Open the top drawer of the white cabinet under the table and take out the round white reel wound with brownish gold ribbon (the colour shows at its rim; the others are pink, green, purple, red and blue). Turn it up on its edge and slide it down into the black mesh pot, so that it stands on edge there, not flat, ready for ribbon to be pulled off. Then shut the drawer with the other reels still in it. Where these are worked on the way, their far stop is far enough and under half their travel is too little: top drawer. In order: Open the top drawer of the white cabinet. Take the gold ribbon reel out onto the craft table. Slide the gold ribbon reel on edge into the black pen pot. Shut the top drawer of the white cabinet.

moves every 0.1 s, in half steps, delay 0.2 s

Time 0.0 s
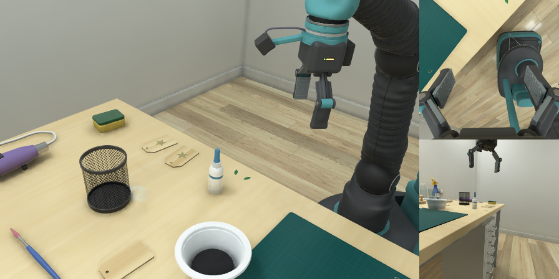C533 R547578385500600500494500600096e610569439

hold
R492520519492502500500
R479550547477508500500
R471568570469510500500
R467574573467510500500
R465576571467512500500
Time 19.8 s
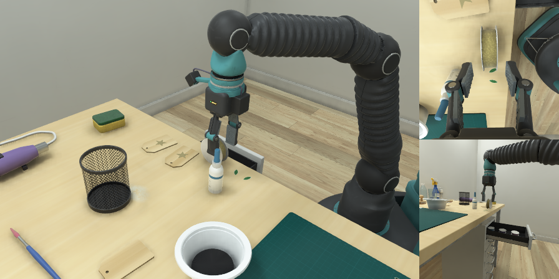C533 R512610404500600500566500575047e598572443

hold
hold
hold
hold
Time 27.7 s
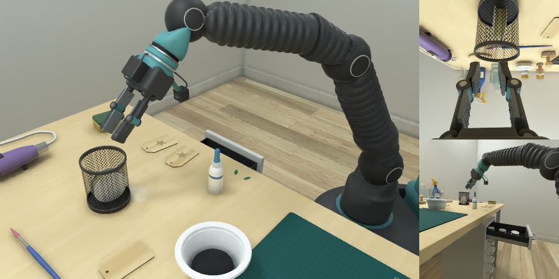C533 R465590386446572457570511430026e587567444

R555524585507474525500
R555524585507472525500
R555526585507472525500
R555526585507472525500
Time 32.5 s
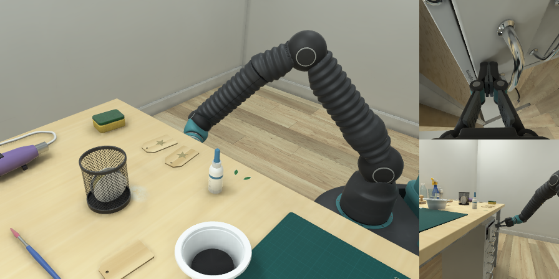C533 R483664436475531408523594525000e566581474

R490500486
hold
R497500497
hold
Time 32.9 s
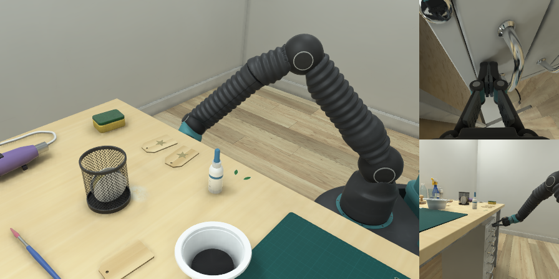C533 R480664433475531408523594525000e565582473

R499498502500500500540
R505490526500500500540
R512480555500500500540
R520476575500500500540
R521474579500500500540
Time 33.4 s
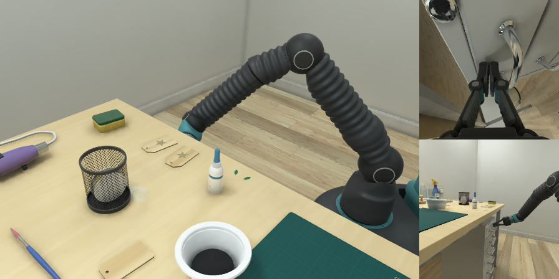C533 R481662438475531408523594525014e567581475

R521472581500500500540
R520474575500500500540
R513484548500500500531
hold
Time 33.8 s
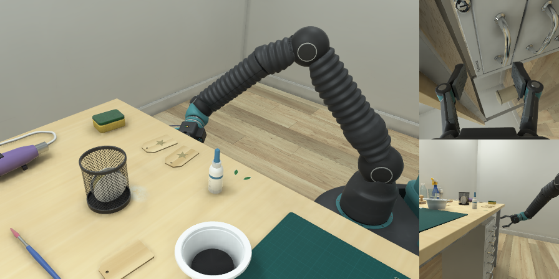C533 R486656456475531408523594525083e572579483

hold
R499500498
hold
hold
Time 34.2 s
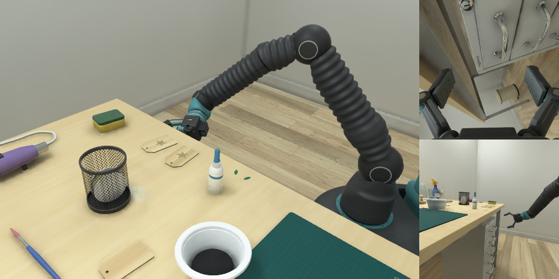C533 R486655458475531408523594525096e572579484

hold
hold
hold
hold
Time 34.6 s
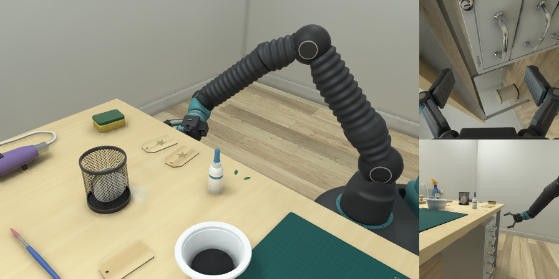C533 R486655458475531408523594525096e572579483

hold
hold
hold
hold
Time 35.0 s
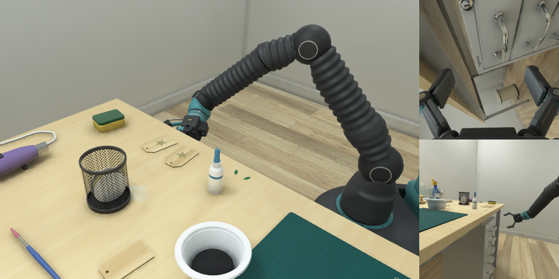C533 R486655458475531408523594525096e572579483

done
